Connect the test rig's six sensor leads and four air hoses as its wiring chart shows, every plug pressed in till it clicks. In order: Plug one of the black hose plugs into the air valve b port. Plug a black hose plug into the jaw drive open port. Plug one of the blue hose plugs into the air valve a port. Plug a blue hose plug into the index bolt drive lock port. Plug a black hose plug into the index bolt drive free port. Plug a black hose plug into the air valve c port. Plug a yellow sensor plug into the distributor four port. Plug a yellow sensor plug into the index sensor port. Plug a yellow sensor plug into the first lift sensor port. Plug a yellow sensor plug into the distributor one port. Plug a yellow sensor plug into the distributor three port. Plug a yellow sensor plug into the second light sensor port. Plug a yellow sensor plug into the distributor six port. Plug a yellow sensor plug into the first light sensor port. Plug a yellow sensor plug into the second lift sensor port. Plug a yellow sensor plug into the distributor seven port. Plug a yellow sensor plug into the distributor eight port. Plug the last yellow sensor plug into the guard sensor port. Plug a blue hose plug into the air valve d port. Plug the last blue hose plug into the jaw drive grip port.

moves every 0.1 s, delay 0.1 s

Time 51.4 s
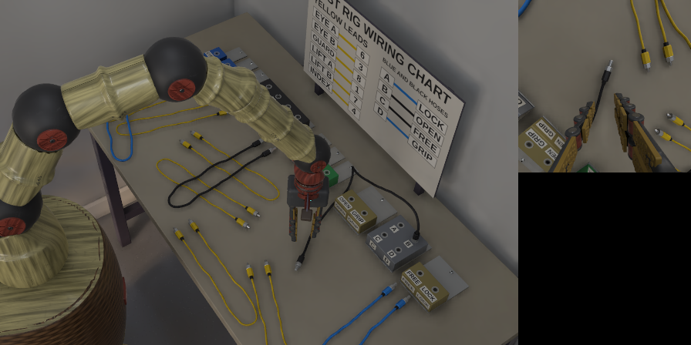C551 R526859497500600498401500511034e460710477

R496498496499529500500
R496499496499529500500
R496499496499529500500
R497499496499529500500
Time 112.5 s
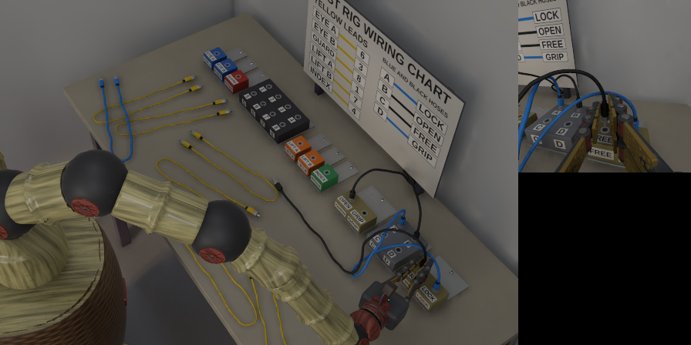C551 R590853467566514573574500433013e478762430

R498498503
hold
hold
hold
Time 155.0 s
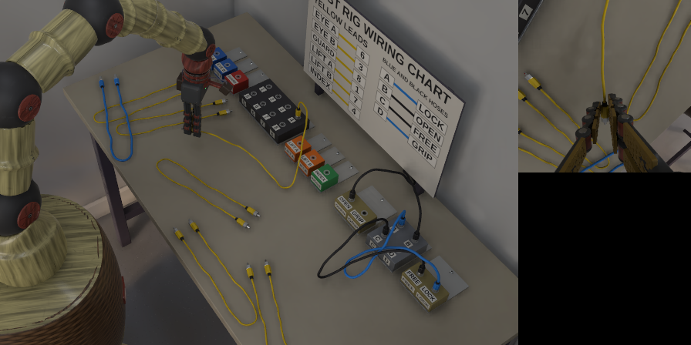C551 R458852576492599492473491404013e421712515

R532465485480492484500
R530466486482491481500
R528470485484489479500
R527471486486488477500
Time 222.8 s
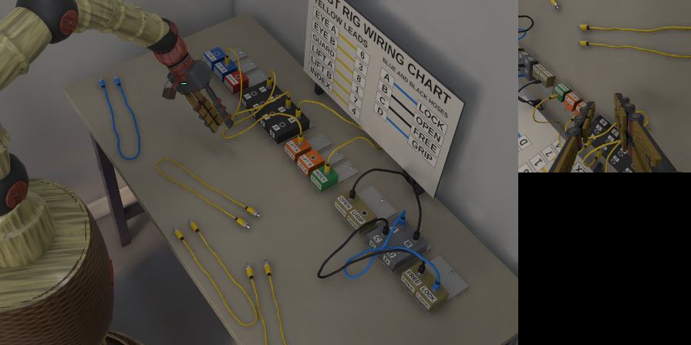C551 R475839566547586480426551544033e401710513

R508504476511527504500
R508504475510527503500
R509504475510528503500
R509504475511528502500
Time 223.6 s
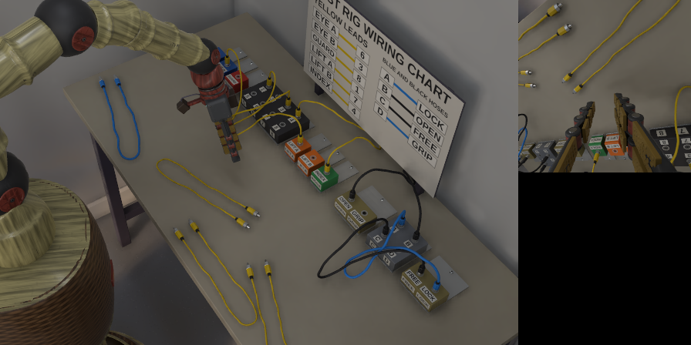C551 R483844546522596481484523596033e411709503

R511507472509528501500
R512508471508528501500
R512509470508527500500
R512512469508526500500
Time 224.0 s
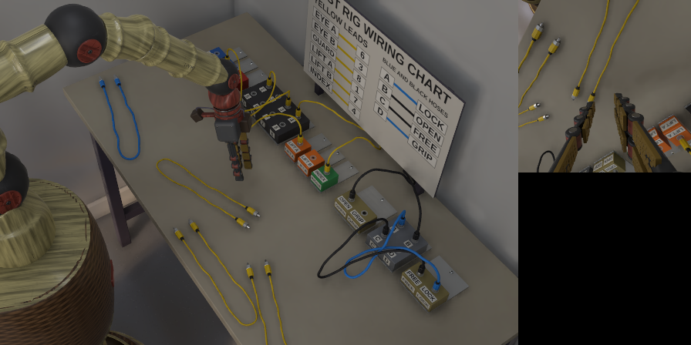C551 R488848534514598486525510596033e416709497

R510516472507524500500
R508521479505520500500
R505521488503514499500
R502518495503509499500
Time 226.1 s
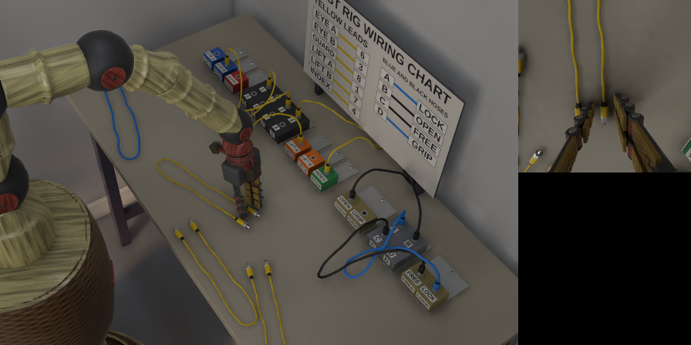C551 R492870524510599493560500580033e426721494

R499500499500500500467
hold
hold
R498500498
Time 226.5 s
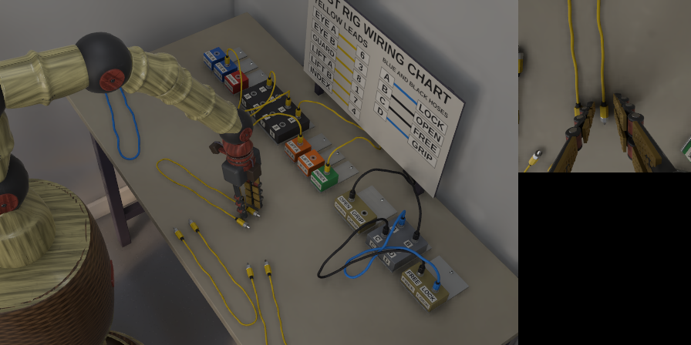C551 R492870524510599493560499580033e426722494

hold
hold
hold
hold
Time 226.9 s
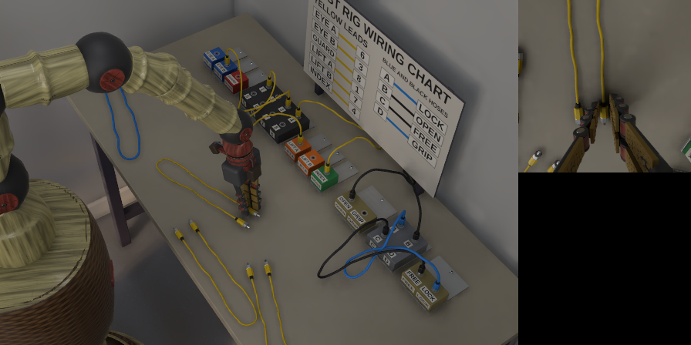C551 R492870524510599493560499580014e426722494

hold
hold
R499497499
R499493499
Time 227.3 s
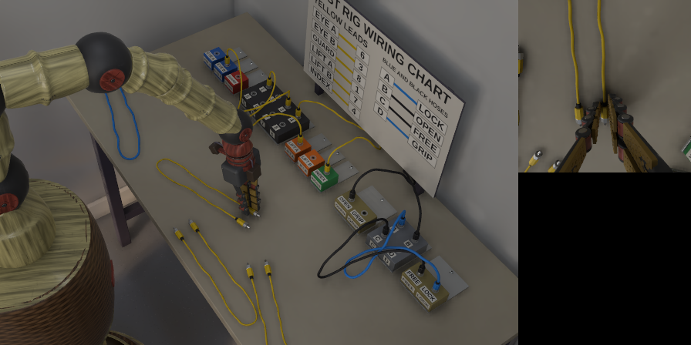C551 R492870524510599493560500580013e426722494

R500487499
R500483499
R500482499
R500485499
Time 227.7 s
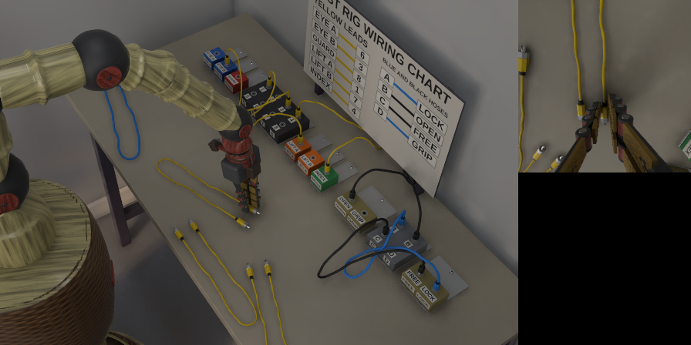C551 R492867523510599493560500580013e424719493

R499489499
Re499505500
hold
hold
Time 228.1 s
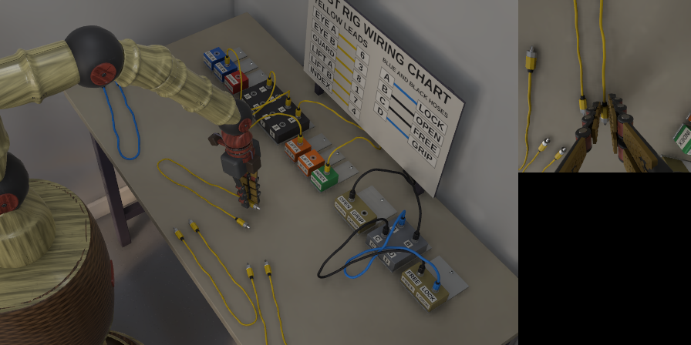C551 R492862523510599493560500580013e423717492

hold
R499485499502502498500
R499472501504505497500
R497463508508511496500e482482488
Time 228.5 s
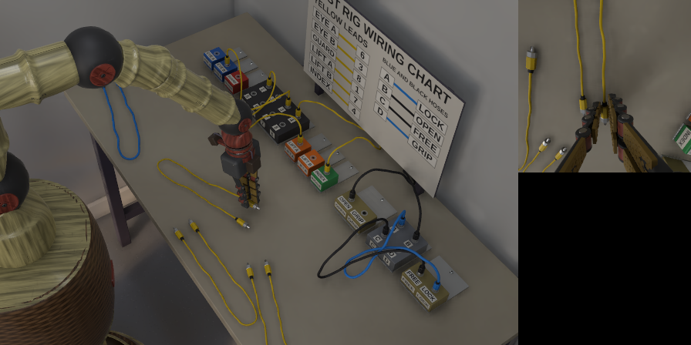C551 R492861523511599493561499579013e421716491

R495463516512516496500e478483489
R495465524516519495500e478486489
R494469531517520494500
R491472537518517492500
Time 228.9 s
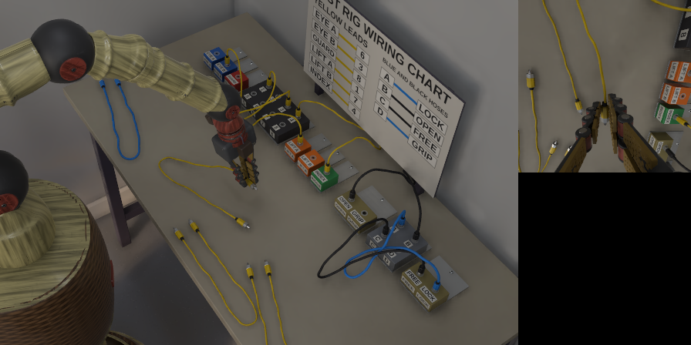C551 R491846530519598506575482563013e411708486

R490470543519514489500
R489470544521512488500
R489473543523512489500
R491476542524511491500
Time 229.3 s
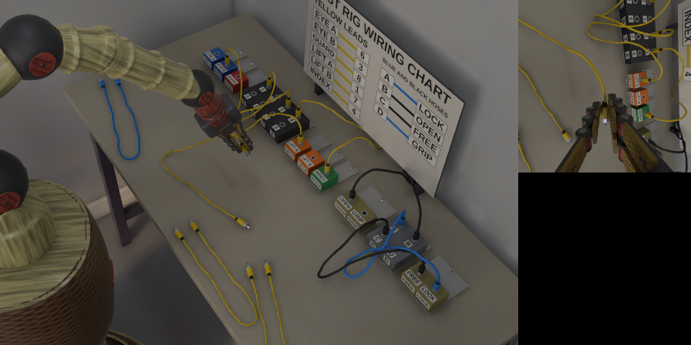C551 R487834548536590526582456537013e399703482

R493479542525511492500
R494483543526510493500
R494486544527510495500
R494489542528510497500
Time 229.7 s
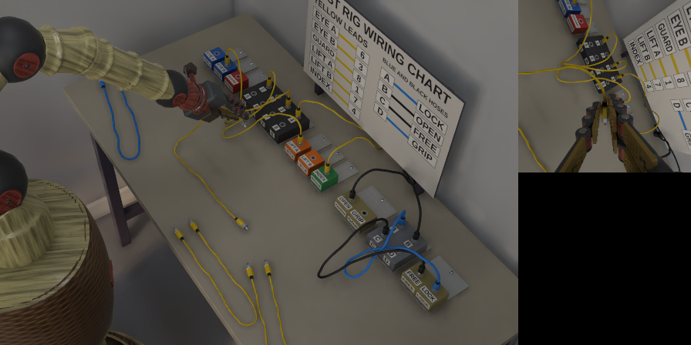C551 R485826565552571547579439504013e392705481

R497493539527511499500
R500498533525515502500
R502500529524518505500
R502503526523519505500
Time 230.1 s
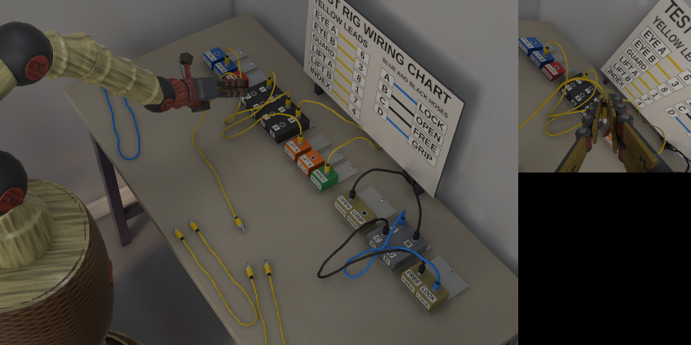C551 R485823582563550559576443467013e394711488

R503505527523519504500
R505508528523520503500
R506510530522520501500
R508515530521520499500
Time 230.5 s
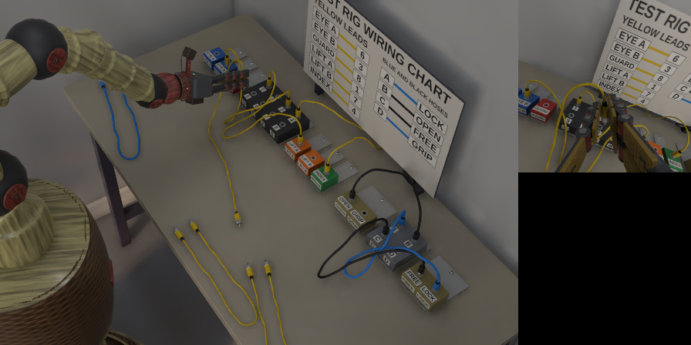C551 R487826594577536553564465431013e397720501

R511520528520520498500
R514525521518519497500
R515528513515517497500
R514530506512514497500e512545542
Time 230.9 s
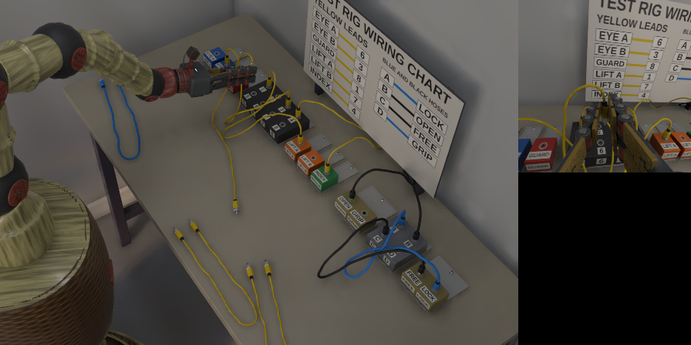C551 R493834606591520536539487409013e400739520

R513529503509512497500
R509528501505507498500
R504525500
R501518498500500500500
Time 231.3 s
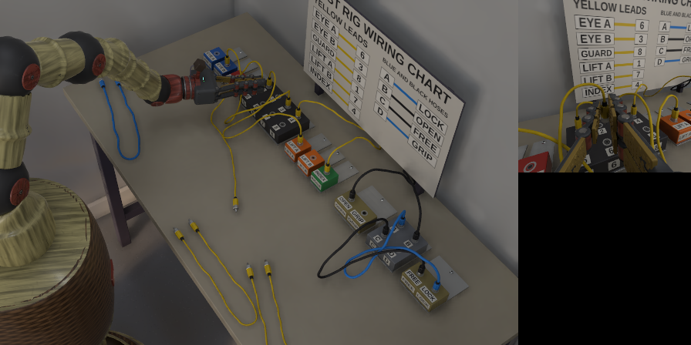C551 R498847609597512522523499403013e404756533

R500511498
R499506499
R499502499
hold
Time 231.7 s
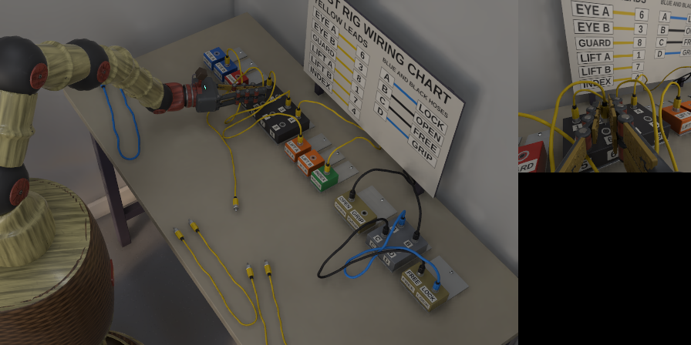C551 R499853609597512522522499403013e405761535

hold
hold
R500501498
R500505497
R500506498
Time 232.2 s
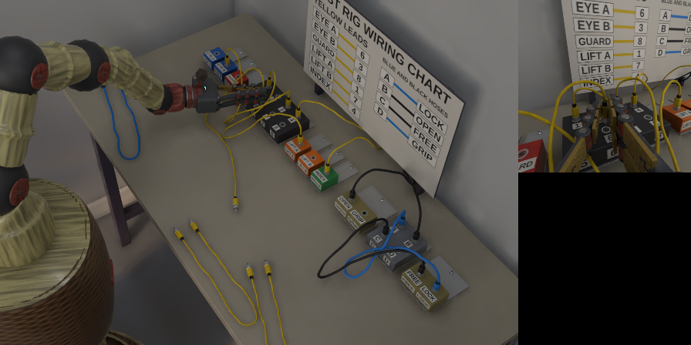C551 R499854609597513522522498403013e405762535

R500503499
R499501499
R499502498
R499504499
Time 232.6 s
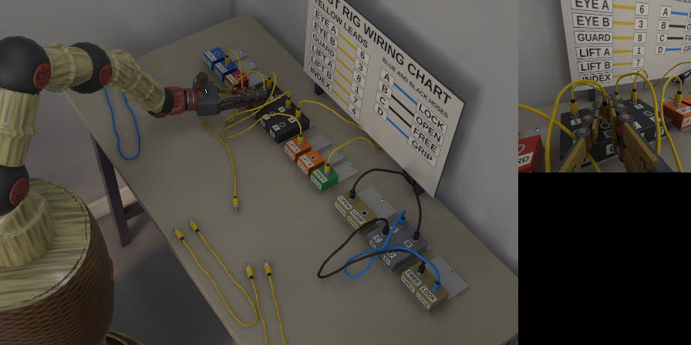C551 R499856608597512522522498403013e405764535

R499505499
R499506499
R498508499
R498510498500500501500
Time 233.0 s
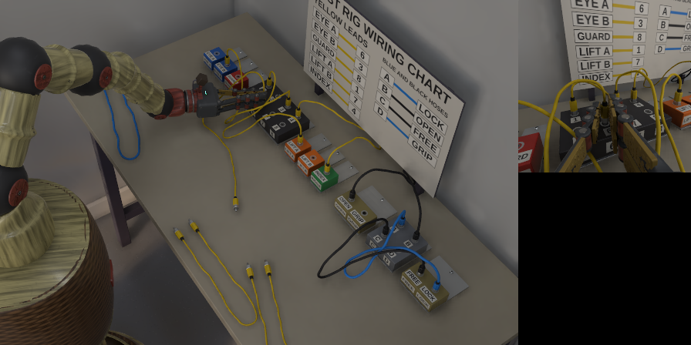C551 R499857608597511522522498402013e406766536

R498511498
R498509498
R498506498e499506499
R499502498
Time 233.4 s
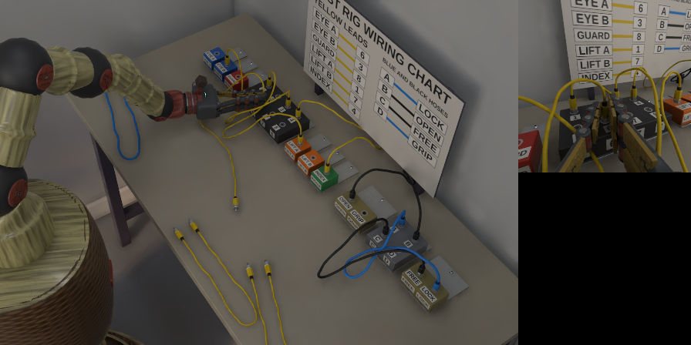C551 R499859608597510521522498402013e406768536

R499498498
R499497498
hold
hold
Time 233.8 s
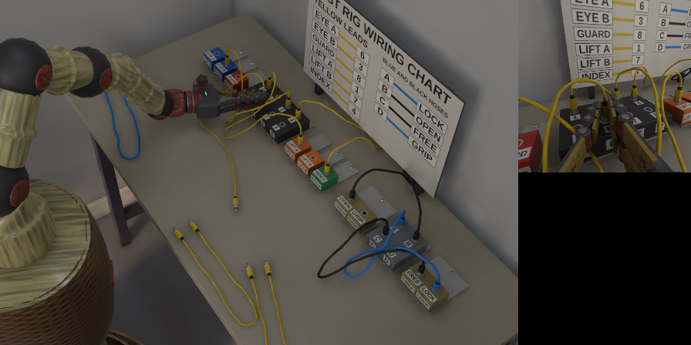C551 R499859609597512522522498402013e405767535

R499497499500500500512
hold
hold
hold
hold
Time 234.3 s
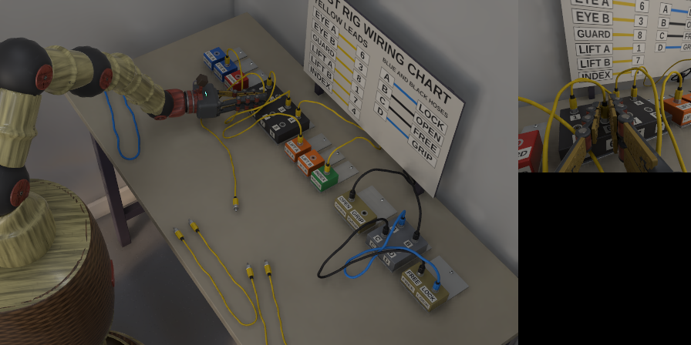C551 R499858609597512522522498402015e405766535

R499498498
hold
hold
R493496498
R482494495
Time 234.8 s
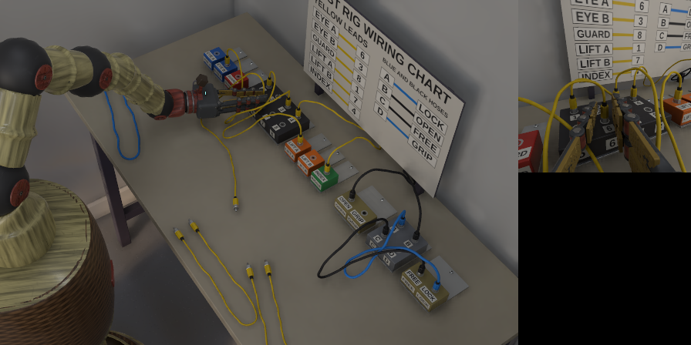C551 R499858608597512522522498402025e405766535

R473485493499497500500
R470474491497493502500
R472465491495489503500
R478464491492486504500
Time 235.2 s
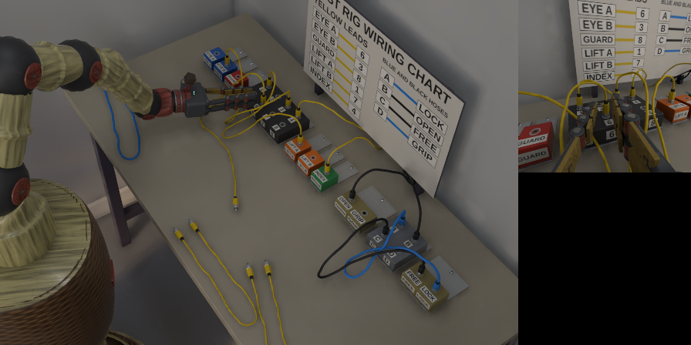C551 R489853607595514527527496404025e400757531

R483467492490484504500
R490477495493488503500
R496490498496494502500
R499498500
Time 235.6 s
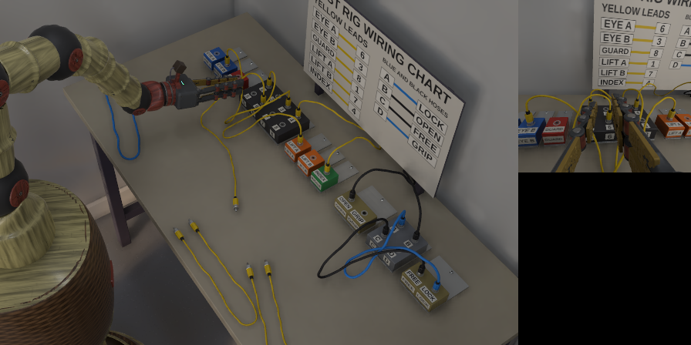C551 R482840604587523543546489412025e397738519

hold
hold
hold
hold
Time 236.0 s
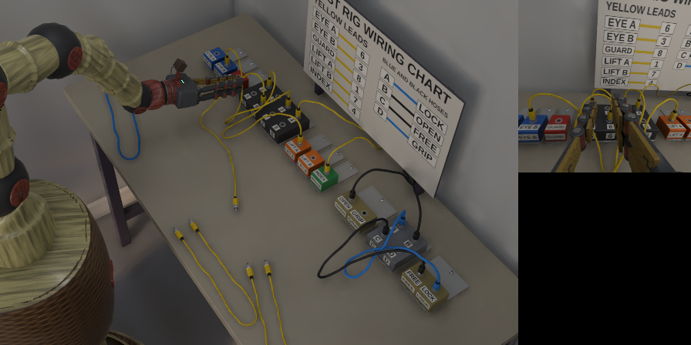C551 R481841604586525544548487413025e397737518

hold
hold
Re524471555
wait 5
R499497498500499500508
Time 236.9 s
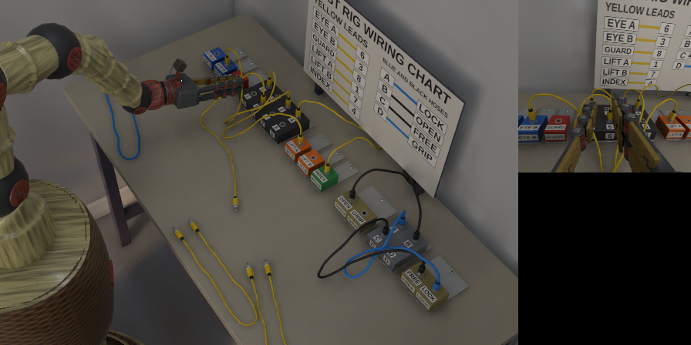C551 R481840604586524544548487413025e397737518

R494487493494492501500
R489476486487483503500
R488473477483479502500
R490481470480479501500
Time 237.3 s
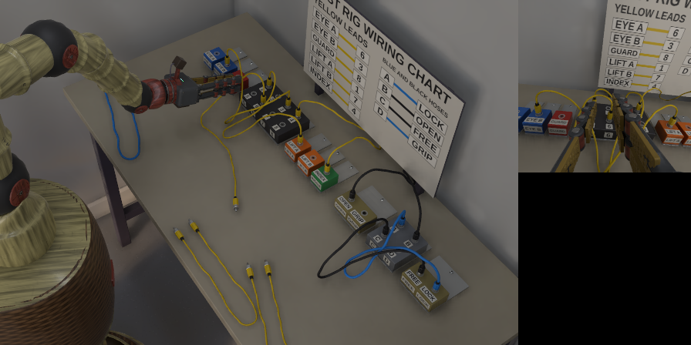C551 R479836602580530551558481421030e396729511

R494491471479479498500
R497496473479479496500
R498501471478481497500
R500501468477484499500
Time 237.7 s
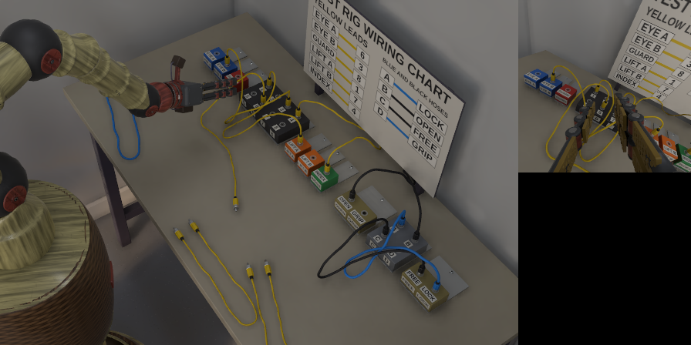C551 R476831590563546562577461450033e395716495

R502503462476490505500
R504507456476497511500
R506509454476501515500
R506511456477501516500
